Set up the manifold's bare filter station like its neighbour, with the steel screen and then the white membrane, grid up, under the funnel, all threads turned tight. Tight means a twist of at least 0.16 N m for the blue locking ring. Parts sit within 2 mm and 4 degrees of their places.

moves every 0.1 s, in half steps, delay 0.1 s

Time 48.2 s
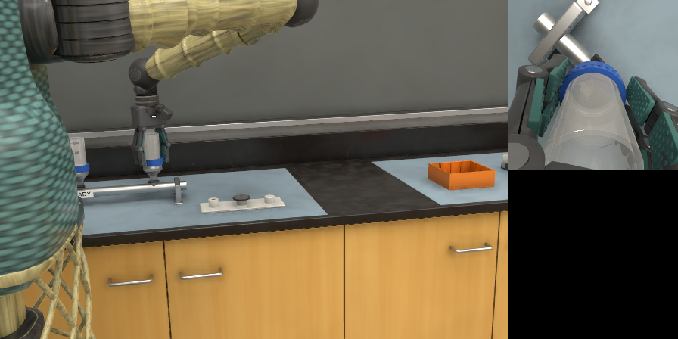C513 R429581647500600500420500440057e525484588

R498500500500590500500
R500500500500602500500
R500500500500604500500e500504500
R500500500500604500500
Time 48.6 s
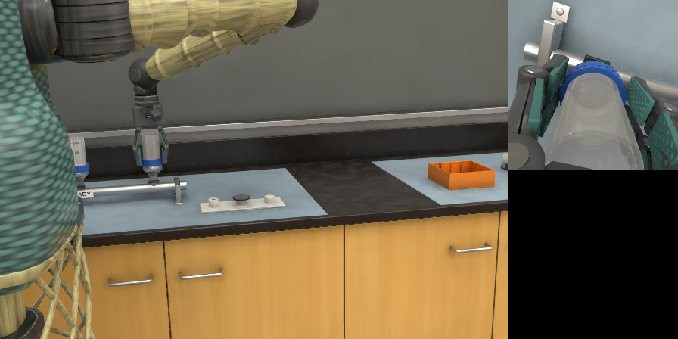C513 R429581647500600500400500493057e525484588

R500500500500604500500
R500500500500604500500e502504498
R500500500500604500500
R502500500500602500500
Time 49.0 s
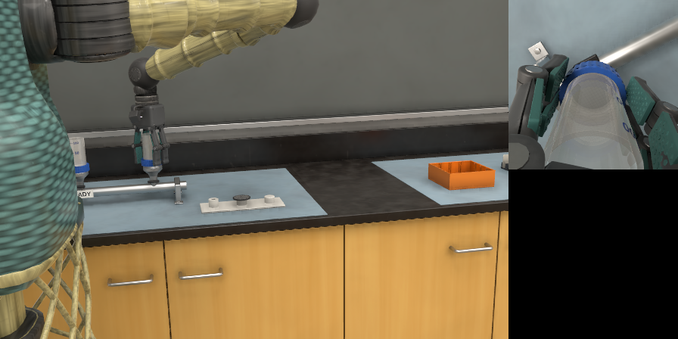C513 R429581647500600500425500566057e526485588

R502500500500602498500e500504500
R502500498500604498500
R500500498500602500500
R500500498500604500500e500500500
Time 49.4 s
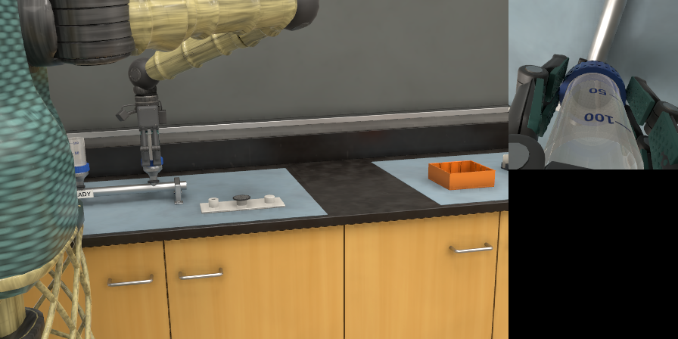C513 R428581647500600500492500600057e526486588

R500500498500604500500
R500500498500604500500e500504500
R501500496500604498500
R501500496500604500500e500504500
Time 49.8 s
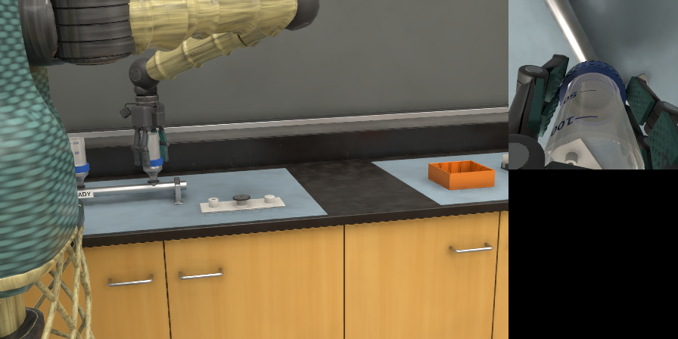C513 R429582647500600500565500576057e526486587

R501500496500604500500
R501500496500602498500e498504502
R499500496498602500500
R499500496498604500500
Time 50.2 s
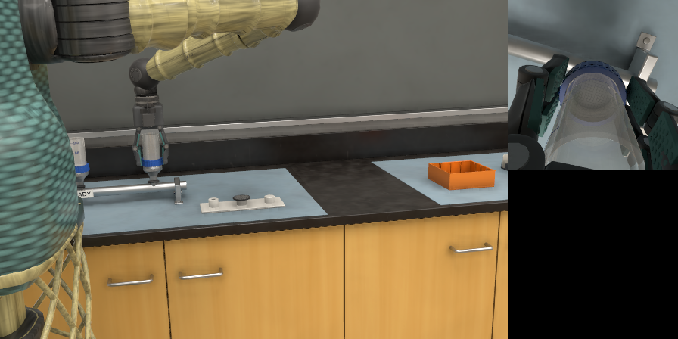C513 R429582648500600501600500508057e526486587

R499500496500604500500e498504502
R498500498500604500500
R498500498498602500500
R498500498500594500500e500506500
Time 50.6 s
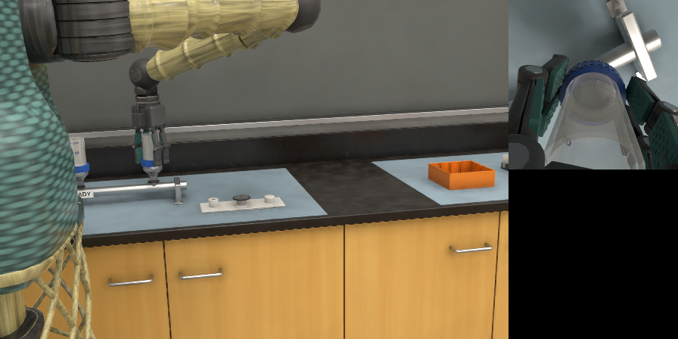C513 R429582647500600500570500428057e526486587

R496500498500556500500
hold
hold
R496500498500500500515
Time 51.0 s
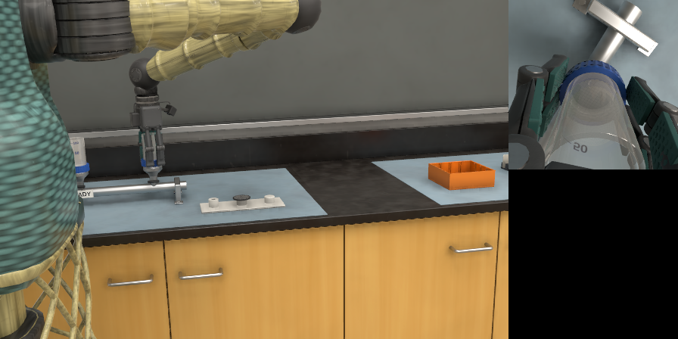C513 R429582647500600500541500409057e526487587

hold
hold
hold
hold
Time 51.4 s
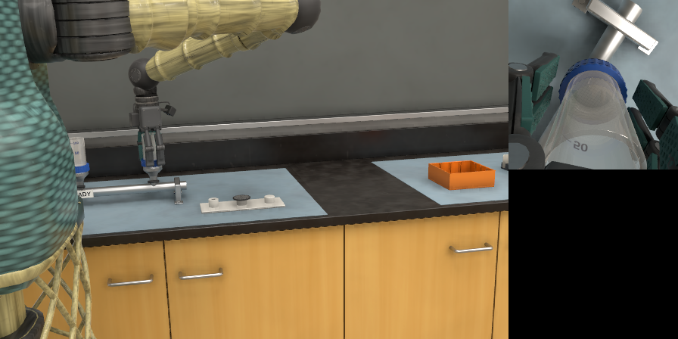C513 R428582647500600500541500409072e526487587

R500498500500472500500
R500498500500430500500
R500500500500404500500e500500500
R498500500500396500500
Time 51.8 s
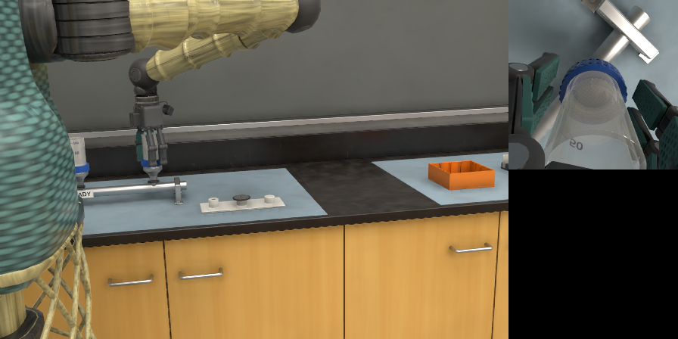C513 R429582647500600500569500428072e526487587

R500500500500396500500
R500498500500398500500e500498500
R498498498500396500500
R498500498500398500500e500502500
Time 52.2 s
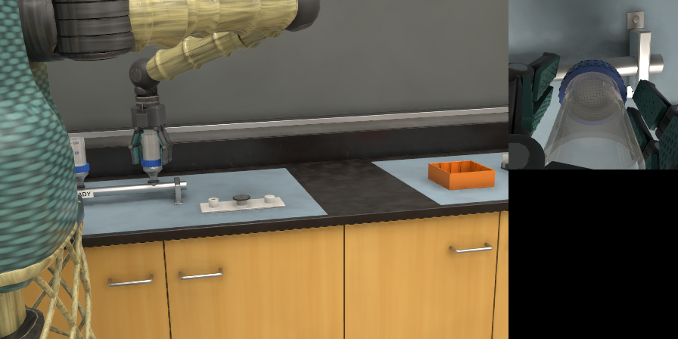C513 R429582647500600500599500488072e526486587

R498500500500398500500
R500500500500396500500
R500498500500396500500e502498498
R498498500500396500500
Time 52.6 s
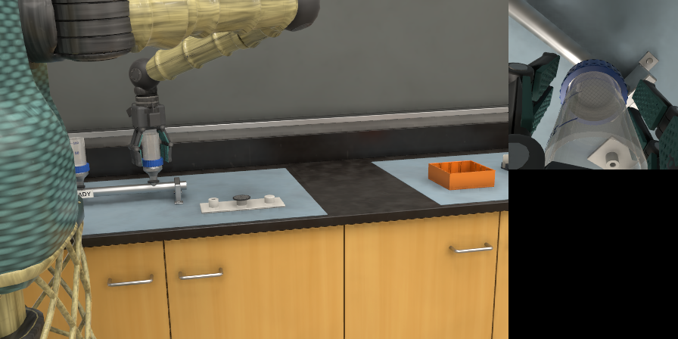C513 R429582647500600500579500561072e526486587

R498500500500398500500
R498500500500398500500e500498500
R500500498500396500500
R500498498500396500500
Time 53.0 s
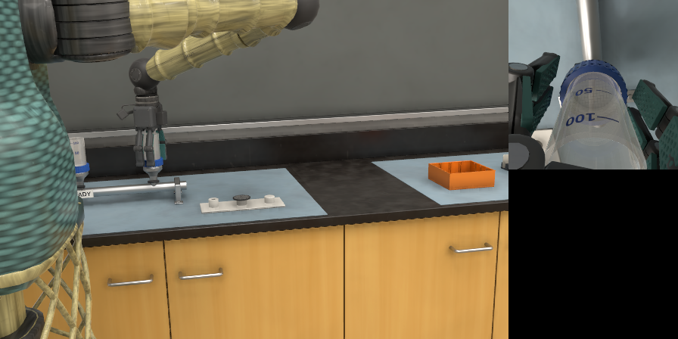C513 R429582647500600500513500599072e526485588

R500498500500396500500e500498500
R498500500500398500500
R498500500500398500500e498502502
R498498500500396500500
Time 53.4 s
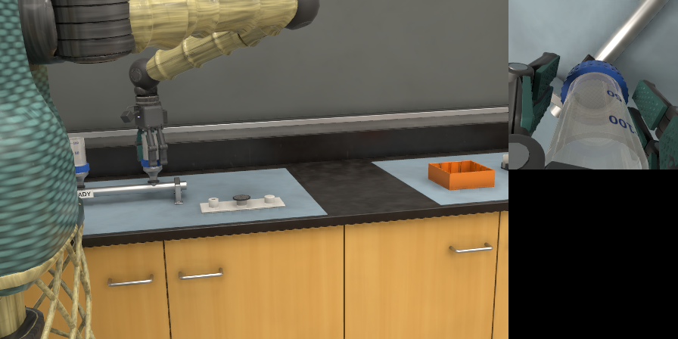C513 R429582647500600500439500579072e526485588

R500500500500396500500
R500500500500398500500e500500500
R500498500500398500500
R500498498500396500500
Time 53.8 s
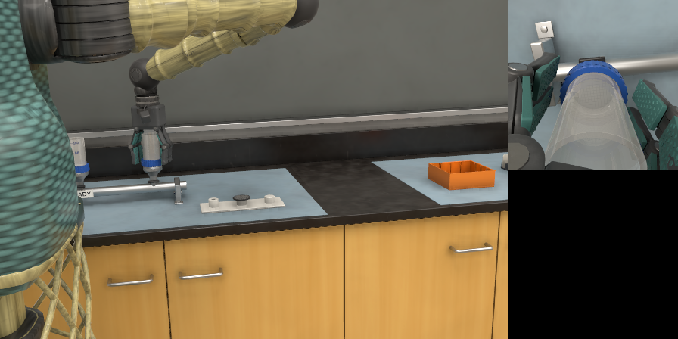C513 R429582647500600500401500513072e526484588

R498498500500396500500e498500502
R498500500500416500500
R498500500500458500500
hold
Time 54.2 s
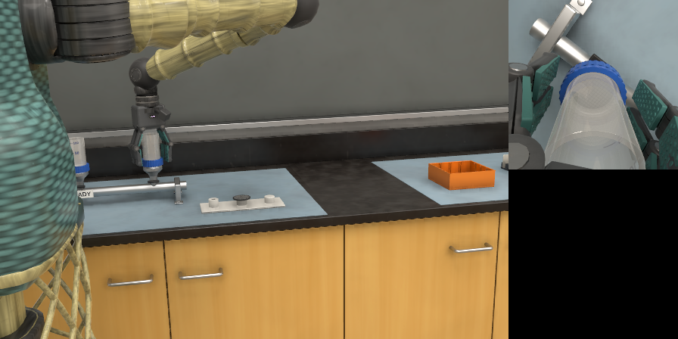C513 R429582647500600500417500444072e526484588

hold
R500500498500502500482
hold
hold
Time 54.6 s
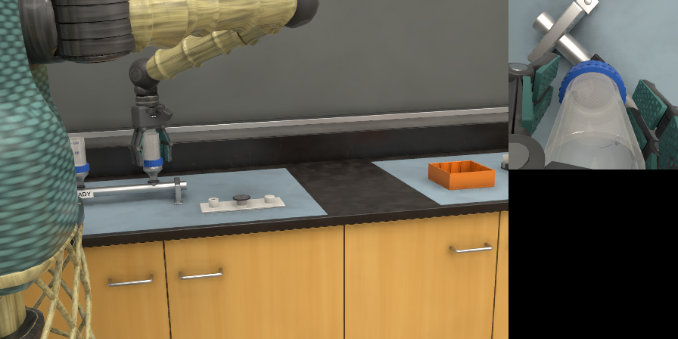C513 R429582647500600500420500440068e526484588

R498500500
R498500500500504500500
R498500500500538500496
R498500500500580500500e500504500
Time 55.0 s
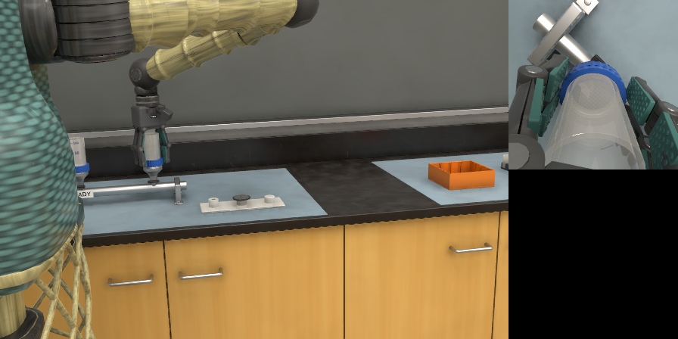C513 R429582647500600500419500441057e526484588

R498500500500600500500
R500500500500602500500
R500500502500604500500e498504502
R500500502500604500500
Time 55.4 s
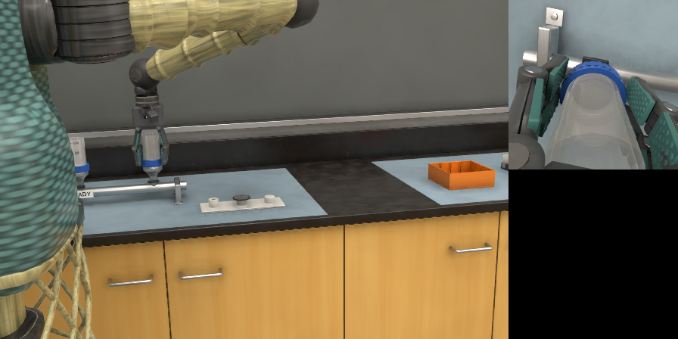C513 R429582647500600500400500504057e526484588

R500500502500604500500e500506500
R500500500500604498500
R502500500500604498500
R502500500500604500500e502504498
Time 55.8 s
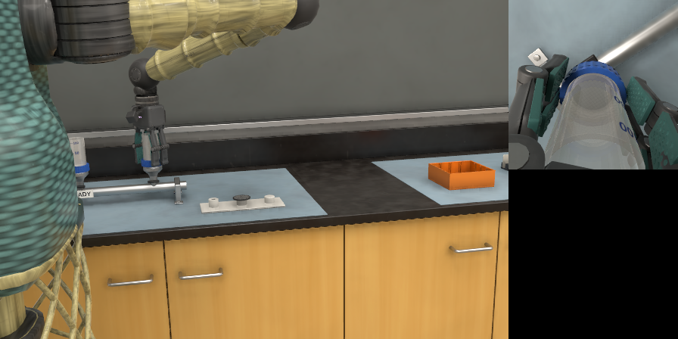C513 R428582647500600500432500573057e526485588

R502500500500604500500
R502500500500604500500
R502500500500604498500e498504502
R502500498500602498500
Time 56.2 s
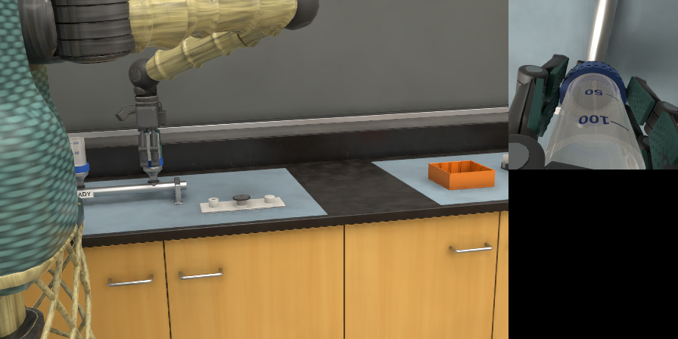C513 R428582647499600500504500600057e526485588

R502500498500602500500
R502500498500604500500e500504500
R502500498500604500500
R502500498500604500500
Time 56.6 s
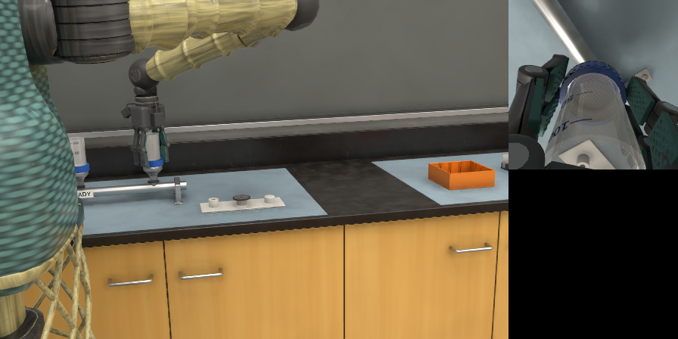C513 R428582647500600500573500568057e526486588

R502500498500604500500e502502498
R500500498498604500500
R501500496498604500500e500508500
R501500496500604500500
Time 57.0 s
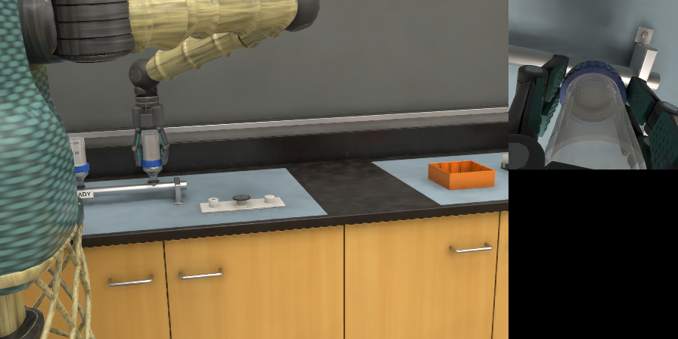C513 R429582648500600500600500497057e526486588

R501500496500604500500
R500500498500602500500e500504500
R498500498500602500500
R498500498500572500500
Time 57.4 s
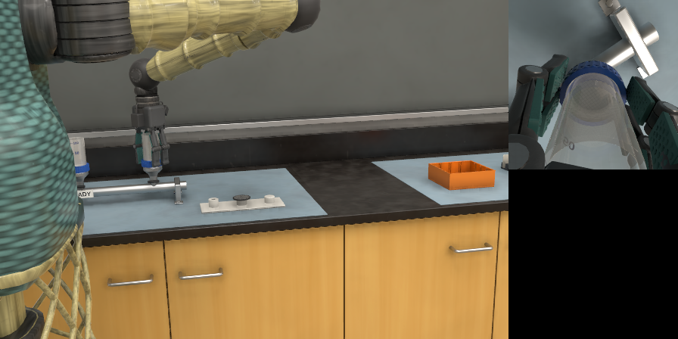C513 R429582648500600500568500427057e526487587

R498500498500530500500
R498500498500506500500
hold
R498500498500500500514
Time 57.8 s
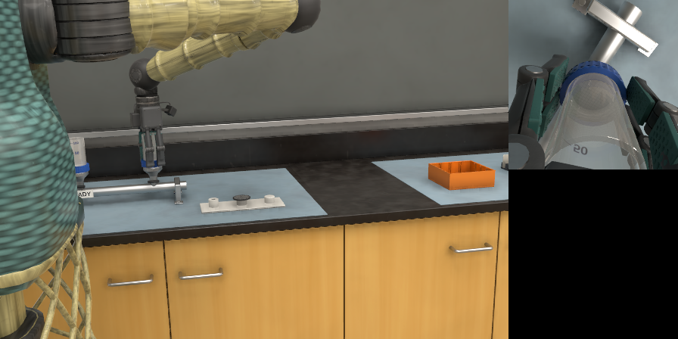C513 R429582647500600500541500409057e526487587

hold
hold
hold
R500500500500498500500
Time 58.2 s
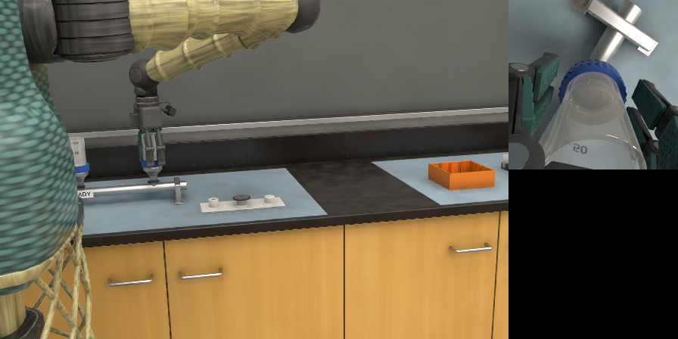C513 R429582647500600500541500409072e526487587

R500500500500468500500
R498500500500426500500e500502500
R498498500500404500500
R498498500500398500500
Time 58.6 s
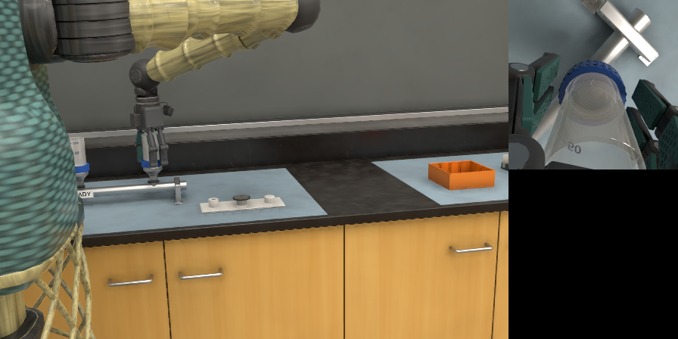C513 R429582647500600500564500423071e526487587

R498498500500396500500e498500502
R498500500500398500500
R500500500500398500500
R500500498500396500500e502500498
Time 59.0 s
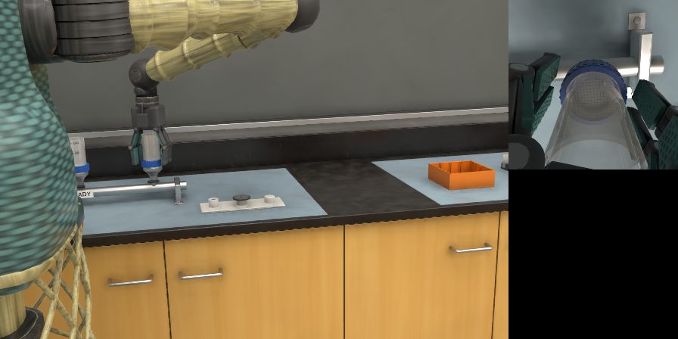C513 R429582647500600500599500490071e526487587

R498498498500396500500
R498500500500396500500
R498500500500398500500e500500500
R500500500500398500500
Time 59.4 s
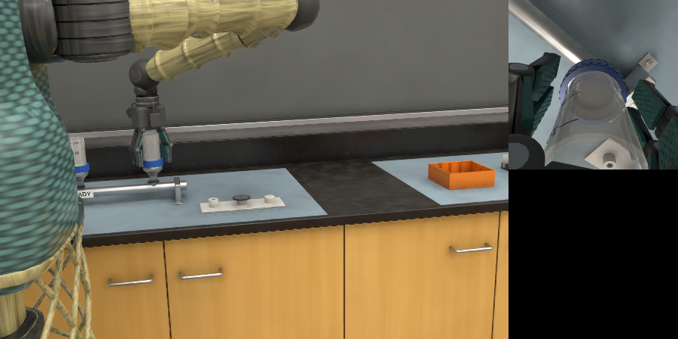C513 R429582647500600500577500563071e526486588

R500498500500396500500
R500498500500396500500e500498500
R498500498500396500500
R498500498500398500500
